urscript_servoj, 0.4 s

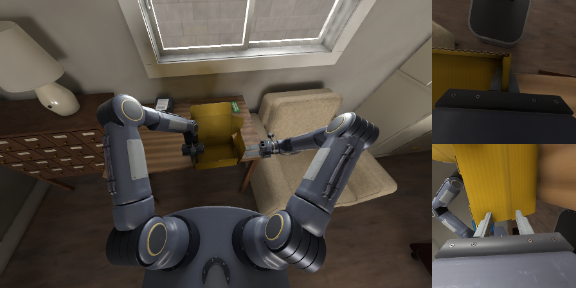R joints 27 56 -2 90 49 79 -61, 453 -165 860, -4 97 -22, 1 -22 -97, 47. L joints 0 58 9 90 -24 60 36, 427 114 786, -37 -5 -93, -14 99 0, 9. Torso joints 502. Base. Head 0 54. Camera 46 -1 1505, 58 0 -81, 0 -100 0
servoj([0.4690, 0.9816, -0.0421, 1.5684, 0.8526, 1.3792, -1.0686]) # right
rq_move(145) # right
servoj([0.0017, 1.0074, 0.1639, 1.5774, -0.4245, 1.0395, 0.6305]) # left
rq_move(234) # left
set_torso([0.502])
set_base([0.000, 0.000, 0.0000])
set_head([-0.0009, 0.9503])

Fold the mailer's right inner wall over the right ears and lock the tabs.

servoj([0.0910, 0.8019, -0.1593, 1.7197, 0.6888, 0.9873, -0.8225]) # right
servoj([-0.0011, 1.0096, 0.1631, 1.5763, -0.4272, 1.0422, 0.6288]) # left
rq_move(255) # left
set_base([0.000, 0.000, 0.0001])
